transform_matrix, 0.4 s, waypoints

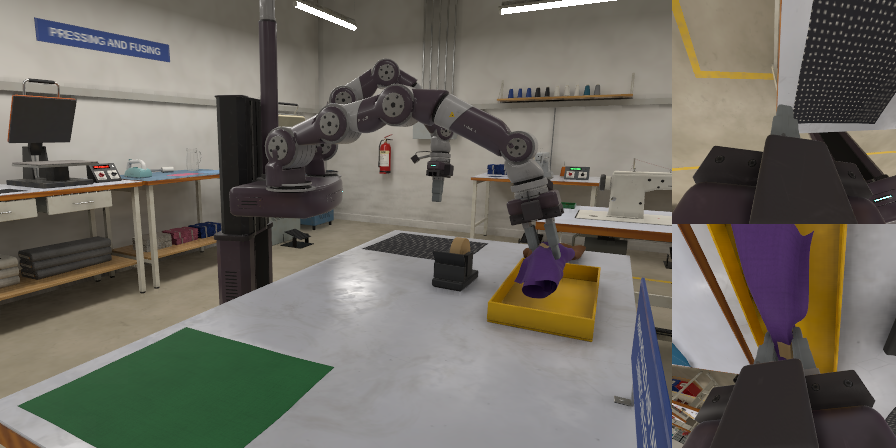R 660 -393 959, 28 -10 -95, -89 33 -30, 25. L 450 239 984, -4 -14 -99, -43 -89 14, 0. Base. Camera 419 -1377 1195, -19 96 -19, 98 19 0
right matrix: -0.348 -0.894 0.282 0.660 -0.938 0.332 -0.103 -0.393 -0.001 -0.300 -0.954 0.959; gripper: 0.025
left matrix: 0.900 -0.434 -0.042 0.450 -0.436 -0.889 -0.138 0.239 0.022 0.143 -0.990 0.984; gripper: 0.000
base: 0.000 0.000 0.000

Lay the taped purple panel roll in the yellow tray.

right matrix: -0.348 -0.901 0.258 0.662 -0.938 0.334 -0.097 -0.391 0.001 -0.275 -0.961 0.928; gripper: 0.022
left matrix: 0.900 -0.434 -0.042 0.449 -0.436 -0.889 -0.140 0.239 0.023 0.144 -0.989 0.984
